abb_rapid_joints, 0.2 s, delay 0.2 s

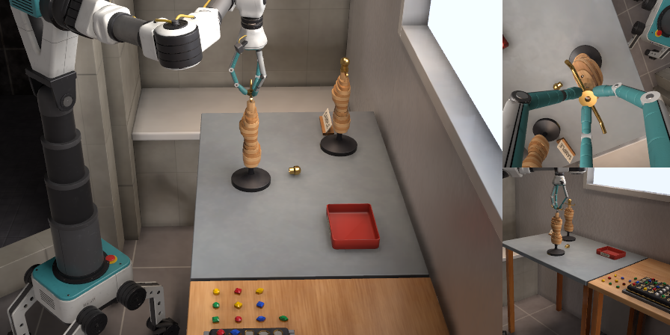R joints 60 100 -56 130 97 -88 -47, 354 -487 317, 2 2 -100, 21 98 3, 19, tips 0 -13 199, 14 9 199, -16 10 199. Torso joints 483. Base. Camera -1046 -1783 1285, 62 57 -54, 68 -73 0
MoveAbsJ [59.8,100.3,-56.1,129.8,96.9,-88.3,-46.6], vmax, fine, tool0;
g_MoveTo 19.2;
Set_thumb [0.0,-12.8,199.0];
Set_index [14.0,8.7,198.9];
Set_middle [-16.1,9.6,198.9];
Set_torso [482.8];
Set_base [0.0,0.0,0.0];

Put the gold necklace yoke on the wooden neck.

MoveAbsJ [59.5,100.4,-56.4,130.1,96.3,-88.0,-46.4], vmax, fine, tool0;
g_MoveTo 4.5;
Set_thumb [-1.0,-4.8,196.0];
Set_index [1.0,2.5,194.0];
Set_middle [-0.1,1.6,192.9];
Set_base [0.1,0.1,0.0];
